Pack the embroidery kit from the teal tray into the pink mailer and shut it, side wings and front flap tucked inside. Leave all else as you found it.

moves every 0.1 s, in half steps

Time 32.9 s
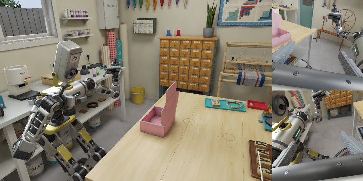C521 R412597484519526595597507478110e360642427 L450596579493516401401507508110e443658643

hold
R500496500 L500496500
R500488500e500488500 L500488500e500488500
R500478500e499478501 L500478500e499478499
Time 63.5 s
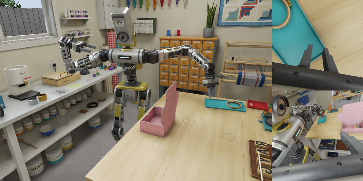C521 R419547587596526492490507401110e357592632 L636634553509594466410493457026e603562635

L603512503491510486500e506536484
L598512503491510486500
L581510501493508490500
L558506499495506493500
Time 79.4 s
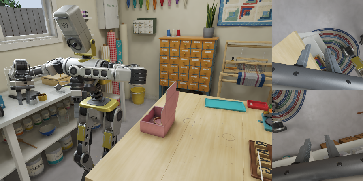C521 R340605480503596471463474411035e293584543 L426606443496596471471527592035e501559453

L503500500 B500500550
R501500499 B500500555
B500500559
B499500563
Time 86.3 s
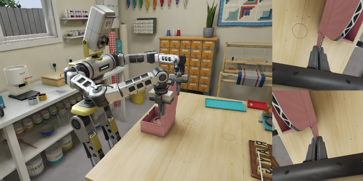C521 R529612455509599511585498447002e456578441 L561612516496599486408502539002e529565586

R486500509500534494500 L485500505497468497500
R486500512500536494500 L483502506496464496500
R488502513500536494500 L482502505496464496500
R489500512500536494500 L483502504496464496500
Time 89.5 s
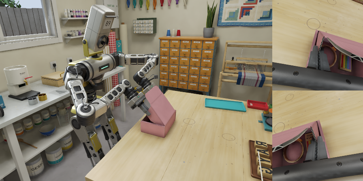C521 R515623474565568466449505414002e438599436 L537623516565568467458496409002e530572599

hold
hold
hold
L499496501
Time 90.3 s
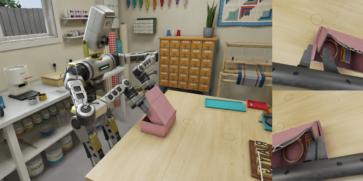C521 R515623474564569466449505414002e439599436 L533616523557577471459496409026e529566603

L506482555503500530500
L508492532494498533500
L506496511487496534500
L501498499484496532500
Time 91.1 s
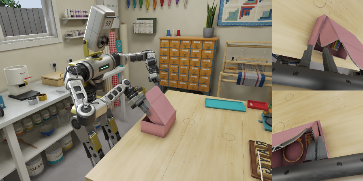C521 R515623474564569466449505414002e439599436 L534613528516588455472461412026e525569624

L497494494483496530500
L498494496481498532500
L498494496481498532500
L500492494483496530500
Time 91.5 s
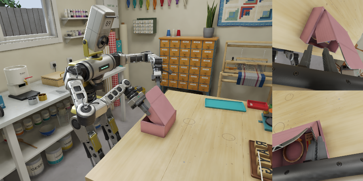C521 R515623474564569466449505414002e439599436 L533612527497583444486444418026e523572628

L498492493483496530500
L498492496481498532503e495510509
L500492497481498532500
L500492494483496530500
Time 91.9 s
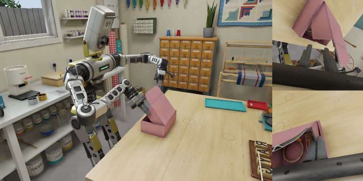C521 R515623474564569466449505414002e439599436 L533610526479571433503432427029e521575631

L500492494483496530500
L500490494481498532500
L501490496481498532500
L501490496481496532500
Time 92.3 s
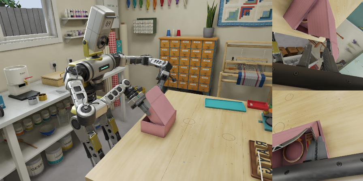C521 R515623474564569466449505414002e439599436 L533608525465554423522426437029e520580631

L501488496483496530500
L501488496483498530500
L501488496481498532500
L501488496481496532500
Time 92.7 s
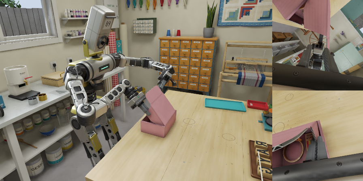C521 R515623474564569466449505414002e439599436 L534605524457533416542426448029e520586631

L503488497483496530500
L503488497483498530500
L503488497481498532500
L504490498483496530500
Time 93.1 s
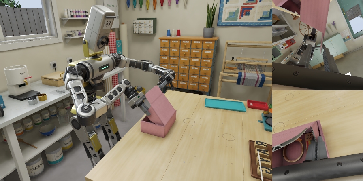C521 R515623474564569466449505414002e439599436 L534602523453511412561432459029e518592630

L504490498485496525500
L503492497491498519500
L501498499496500510500
L500500500497500503500
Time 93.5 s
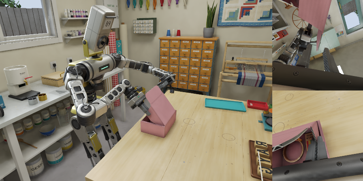C521 R515623474564569466449505414002e439599436 L535601523454500411569437464029e517595629

L500500500
hold
L498498496500500500497
L491496478501502501500
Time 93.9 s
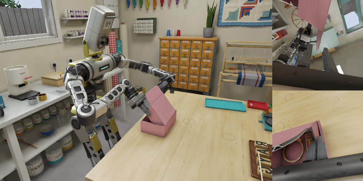C521 R515623474564569466449505414002e439599436 L535601522454500411569437464026e517596629

L483496460504502504494
L480498454
L478498458
L488498475
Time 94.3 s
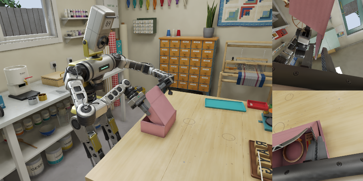C521 R515623474564569466449505414002e439599436 L530600513453500412570439462020e519597624

L497500492
hold
L500500500500500500480
hold
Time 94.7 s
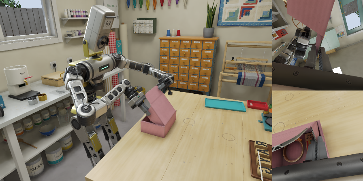C521 R515623474564569466449505414002e439599436 L530600512453500412570439462002e520597623

hold
hold
R500500500500500500524
hold
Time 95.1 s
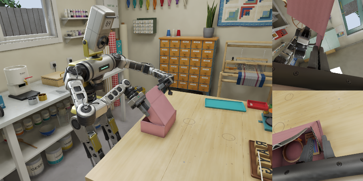C521 R515623474564569466449505414026e439599436 L530600512453500412570439463002e520597623

hold
hold
R499498501
R483484509502500504500e507484498
R467468513505500510500e509462490
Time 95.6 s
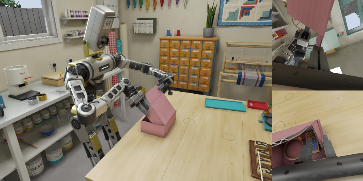C521 R513620476563570467449504414026e439598435 L530600512453500412570439463002e520597623

R455464496509500517500e492452476 L499502501
R452468475512500522493e473462473 L499504501499500499500
R476474461517498523500 L493508505497500494500
R506480462522494523490 L485516508494500486500
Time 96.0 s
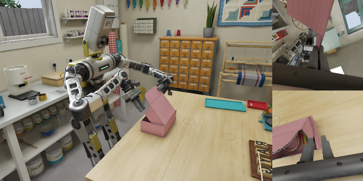C521 R506614470551583476450506414010e435590430 L529601513453500412568436464002e519597624

R536478476526492519500 L479524511491500481500
R553476492527490514490 L476528514489500479500
R563484509527490514500 L476532514489500479500
R566492523527490514500 L478532512489500479500
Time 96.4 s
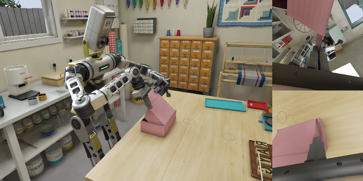C521 R518610469541591498454518413000e439587431 L524607516453500411556423470002e516601627

R563508544527490514500 L483526509491502481500
R559524563526492513500 L490520507494502486500
R557534571522492512500 L496512504497500494500
R554536574520492510500
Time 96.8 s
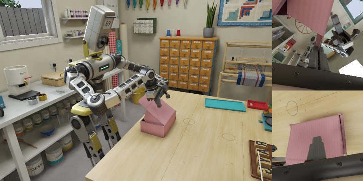C521 R531615483530593518458530414000e453589441 L522610517453500412549417474002e514603629

R547534570519492509500 L500502500
R539530561517494508500 L500502500501500499500
R517530540512496505500 L499504501497500492500
R499528521 L497508503491500483500
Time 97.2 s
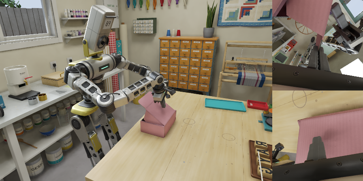C521 R537622494524592530460537416000e461592450 L521611517453500412545414476002e514603629

R495516509 L497510503488500475500
L499510501485500469500
R500500500 L499510501483500468500
L499510501483500468500
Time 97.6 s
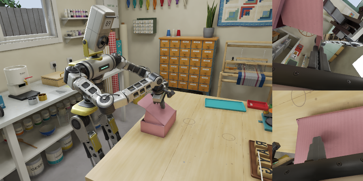C521 R537623495525592529460537416000e461593450 L521613518453500412525404486002e512606629

L499510501483500468500
L500510500483498468500
L500508500483498468500
L500508500484500467500
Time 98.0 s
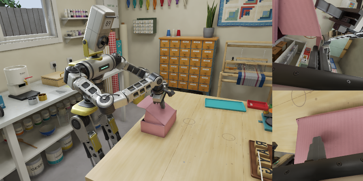C521 R537623495525592529460538416000e461593450 L520615518453500412502400499002e510609628

L501510499483500465500
L501510499482500467500
L501510499483498468500
L501508499483498468500
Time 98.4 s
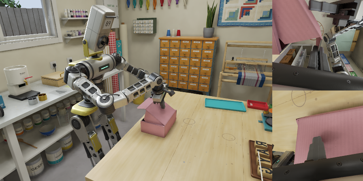C521 R537623495525592529460537416000e461593450 L521618518453500412478403511002e509612627

L504508498483500468500
L504508498482500467500
L506508497482500467500
L506508497483500468500
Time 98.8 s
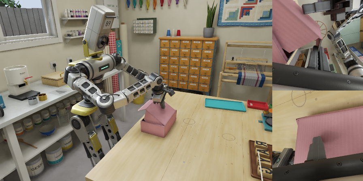C521 R537623495525592529460537416000e461593450 L522620517452500412456413523002e507614626

L506508497483498468500
L506508497483498468500
L506506497483500468500
L507506498482500467500
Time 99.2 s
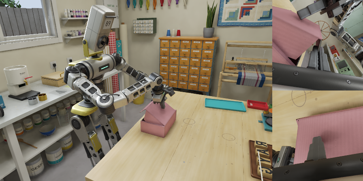C521 R537623495525592530460538416000e461593450 L523621516453500412437430533002e506617623

L507506498482500467500
L507506495483500468500
L506504497486500474500
L501502499491500481537
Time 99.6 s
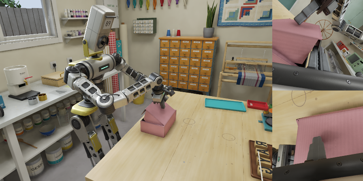C521 R537623495525592530460538416000e461593450 L524623516453500412425448540002e505619621

L483492506495498485500
L465486514498496487500
L453492519501492482500e480486555
L448504515502488472534e477482560
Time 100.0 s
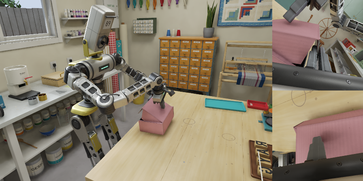C521 R537623495524592529460537416000e461593450 L516621519458506409416458536022e503618629

L448512515504486469500
L451514512504486469492
L458510507504486469500
L466502499506486470482
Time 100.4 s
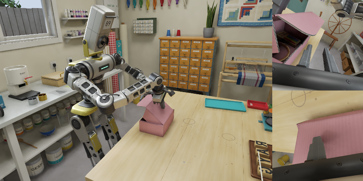C521 R537623495525592529460537416000e461593450 L507624521470517406406477526029e498613640

L480492487506486470500
L493482475505486472490
L500480473505490477500
L501482479502492483500
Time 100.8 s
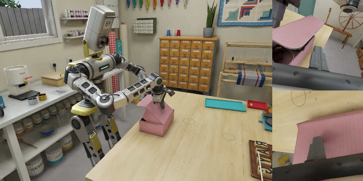C521 R537623495525592529460537416000e461593450 L504620516485526405401498515000e503606640

L502490489
L501498496500498497500
hold
hold
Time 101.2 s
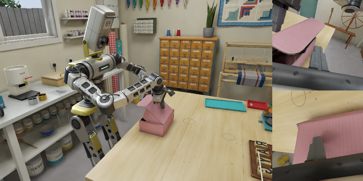C521 R537623495525592529460537416000e461593450 L504619515487526404401500514000e505606639

L503480497501498501500
L508464494501494501500
L512482492
L512510492500498500500
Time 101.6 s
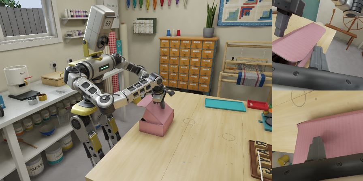C521 R537623495525592529460537416000e461593450 L506615514489526404401500511000e506605638

L512526492
L514534494
L518534492
L521532492
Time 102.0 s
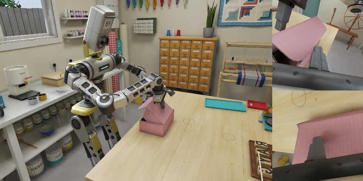C521 R537623495525592529460537416000e461593450 L509622512489526404401500511000e506608637

R499502501501500501500 L525530490
L528528488
L529522486
R497504503 L531520487
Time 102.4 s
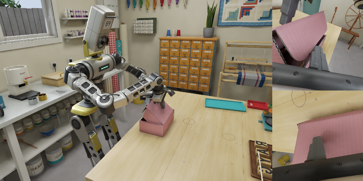C521 R537623495525592530460538417000e461593450 L514628509489526404401500511000e506611633

R493508505 L521524492
R489514506 L508528497
R488518508 L503518500
R488520508
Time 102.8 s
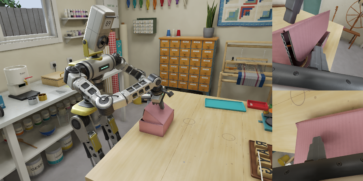C521 R535625496526592530460538417000e459594449 L516632509489526404401500511000e504614631

R486526506 L500498500
R487526505 L496498504500498500510
R490522505 L480490519503498500507
R492522503 L469480537506496500519
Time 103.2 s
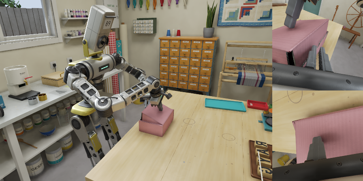C521 R534628497525592530460538417000e458596449 L512631512490528404400500510008e504612634

R493522502 L475470542516494501500e502456542
R496518502 L486466542524490503523e499464534
R496520502 L495462544528486505500
R496522502 L496460548531484504521
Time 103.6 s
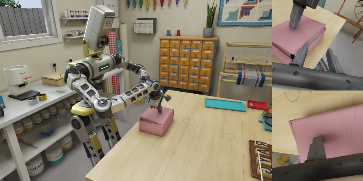C521 R533631497525592530460538417000e457598449 L509623522497545411400497501060e504603642

R497522500 L498458550533484503500
R497520500 L498458550531484504512
R499516499 L496462543528486505500
R500512500 L496470534524490503500
